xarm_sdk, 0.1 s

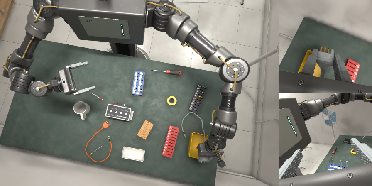R 361 -54 1174, -40 91 -11, 91 40 0, 110. L 705 551 981, 58 3 -82, 5 -100 0, 34. Base. Camera 555 191 1944, -17 -1 -98, -9 100 0
right.set_servo_cartesian([361.1, -53.8, 1174.3, 178.2, -83.6, 115.7])
right.set_gripper_position(850)
left.set_servo_cartesian([705.5, 550.6, 981.3, 179.9, -35.4, 3.1])
left.set_gripper_position(263)
base.move(0.0, 0.0, 0.0)

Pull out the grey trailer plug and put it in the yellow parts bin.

right.set_servo_cartesian([361.0, -53.6, 1174.4, 178.1, -83.6, 115.8])
left.set_servo_cartesian([704.0, 554.6, 930.5, 179.7, -31.4, 3.2])
left.set_gripper_position(0)
base.move(0.1, 0.0, 0.0)
